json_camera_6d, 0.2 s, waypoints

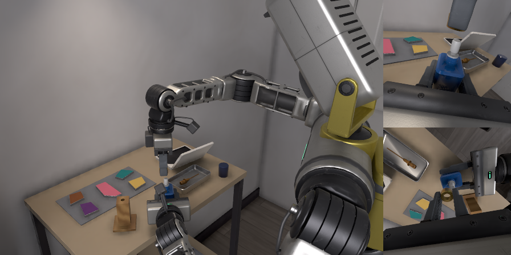R -79 114 915, -1 90 43, 13 43 -90, 23. L -74 193 954, -14 -27 95, 99 -5 13, 40. Base. Camera 627, 0 -90 -43
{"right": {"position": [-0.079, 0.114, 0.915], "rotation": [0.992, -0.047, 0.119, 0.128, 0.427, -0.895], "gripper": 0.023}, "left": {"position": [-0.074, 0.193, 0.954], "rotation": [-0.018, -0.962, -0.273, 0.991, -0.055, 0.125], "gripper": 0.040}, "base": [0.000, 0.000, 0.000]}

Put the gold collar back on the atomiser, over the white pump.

{"right": {"position": [-0.073, 0.123, 0.907], "rotation": [0.971, -0.099, 0.218, 0.240, 0.418, -0.876], "gripper": 0.000}, "left": {"position": [-0.074, 0.193, 0.954], "rotation": [-0.018, -0.962, -0.272, 0.991, -0.054, 0.125], "gripper": 0.030}, "base": [0.000, 0.000, 0.000]}
